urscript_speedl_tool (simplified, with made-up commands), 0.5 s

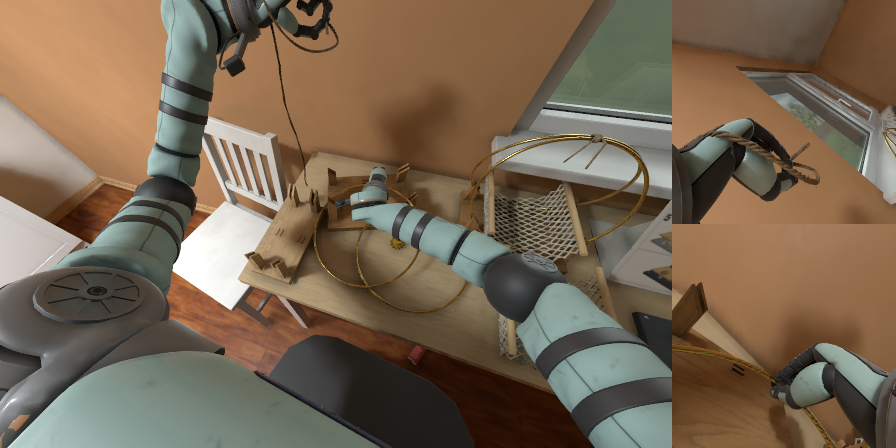R 94 510 478, 15 88 44, 29 -47 83, 0, tips 13 35 104, 18 44 105, 3 41 104. L -19 129 482, 82 53 21, -53 84 -6, 0, tips 15 -33 91, 16 -43 92, 5 -38 53. Base. Head 24 49. Camera 1353, -4 83 56, 100 5 0

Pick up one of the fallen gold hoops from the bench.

right: speedl(in_tool([-0.009, 0.056, -0.088, -0.07, -0.06, 0.10]), a=5)
right: rq_move(255)
right: set_thumb([0.000, 0.000, 0.000])
right: set_index([0.000, 0.000, 0.000])
right: set_middle([0.000, 0.000, 0.000])
left: speedl(in_tool([0.000, 0.000, 0.000, 0.00, 0.00, 0.00]), a=5)
left: rq_move(255)
left: set_thumb([0.000, 0.000, 0.000])
left: set_index([0.000, 0.000, 0.000])
left: set_middle([0.000, 0.000, 0.000])
set_base([0.000, 0.000, 0.000])
set_head([0.00, 0.00])
